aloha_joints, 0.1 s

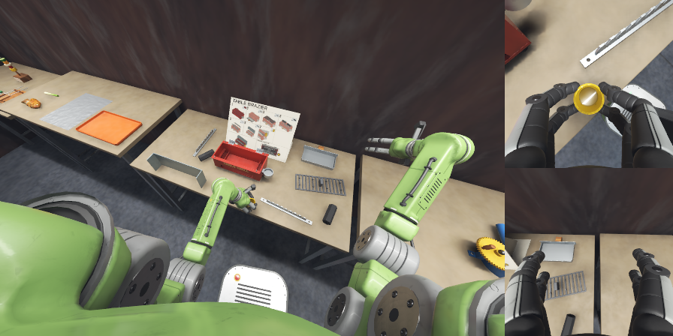R joints 29 -2 73 48 42 -93 100, 647 -439 317, 68 -10 -72, -15 -99 0, 126, tips 18 -74 147, 18 74 147, -18 74 147, -18 -74 147. L joints -3 -33 53 70 48 -90 61, 449 86 22, 24 -37 -90, -83 -56 1, 26, tips 19 21 146, 18 -21 145, -18 -21 146, -18 21 145. Torso joints 802. Base. Camera 104 12 819, 57 11 -81, 18 -98 0
[-0.055, -0.569, 0.927, 1.220, 0.844, -1.564, 1.059, 0.20, 0.019, 0.021, 0.146, 0.018, -0.021, 0.145, -0.018, -0.021, 0.146, -0.018, 0.021, 0.145, 0.501, -0.032, 1.276, 0.846, 0.733, -1.629, 1.746, 1.00, 0.018, -0.074, 0.147, 0.018, 0.074, 0.147, -0.018, 0.074, 0.147, -0.018, -0.074, 0.147, 0.802, 0.000, 0.000, 0.000]

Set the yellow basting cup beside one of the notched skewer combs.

[-0.054, -0.567, 0.924, 1.217, 0.843, -1.560, 1.056, 0.10, 0.018, 0.021, 0.146, 0.018, -0.020, 0.145, -0.018, -0.020, 0.146, -0.018, 0.020, 0.145, 0.501, -0.031, 1.275, 0.845, 0.733, -1.628, 1.746, 1.00, 0.018, -0.074, 0.147, 0.018, 0.074, 0.147, -0.018, 0.074, 0.147, -0.018, -0.074, 0.147, 0.802, 0.000, 0.000, 0.000]
